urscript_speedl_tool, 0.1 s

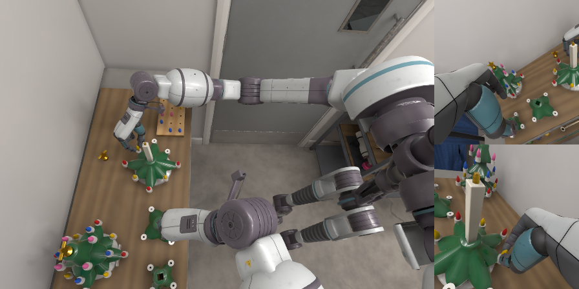R -231 889 436, 13 98 -15, -77 0 -64, 0, tips 22 44 153, 25 72 154, 8 56 79. L -19 659 93, 0 100 0, 100 0 3, 35, tips 22 -20 153, 22 -96 154, 8 -55 93. Base. Camera 995, 9 88 46, 99 -10 0

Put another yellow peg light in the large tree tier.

speedl(in_tool([-0.006, -0.001, 0.021, 0.00, 0.00, 0.00]), a=5) # right
rq_move(255) # right
set_thumb([0.000, 0.000, 0.000]) # right
set_index([0.000, 0.000, 0.000]) # right
set_middle([0.000, 0.000, 0.000]) # right
speedl(in_tool([0.000, 0.000, 0.000, 0.00, 0.00, 0.00]), a=5) # left
rq_move(179) # left
set_thumb([0.000, 0.000, 0.000]) # left
set_index([0.000, 0.000, 0.000]) # left
set_middle([0.000, 0.000, 0.000]) # left
set_base([0.000, 0.000, 0.00])
